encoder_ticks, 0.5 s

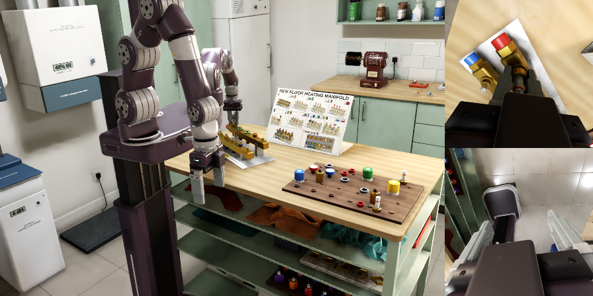R joints 13 15 18 128 0 18 -13, 328 -248 269, 0 0 -100, 0 -100 0, 94. L joints 109 75 12 42 0 50 -3, -114 710 115, 0 1 -100, 96 27 0, 26. Torso joints 908. Base. Camera 842 -1028 759, -48 80 -37, 87 49 -6
2193,2222,2254,3508,2049,2257,1902,94,3283,2905,2182,2531,2052,2613,2015,26,908,0,0,2048

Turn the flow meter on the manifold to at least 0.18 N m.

2193,2223,2254,3507,2049,2257,1902,94,3281,2912,2177,2525,2048,2622,1306,0,908,0,0,2048
